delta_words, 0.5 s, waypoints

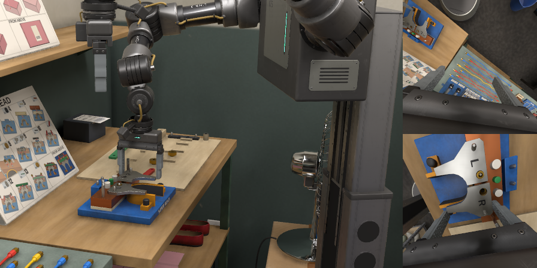R -154 586 1620, -1 100 -1, -97 0 24, 97. L -194 244 1210, 0 100 0, 16 0 -99, 110. Base. Camera 665, 1 28 96, 100 -3 0

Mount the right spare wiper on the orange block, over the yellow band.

R down 10 tipaway 0 close 10 L right 0 B500500500
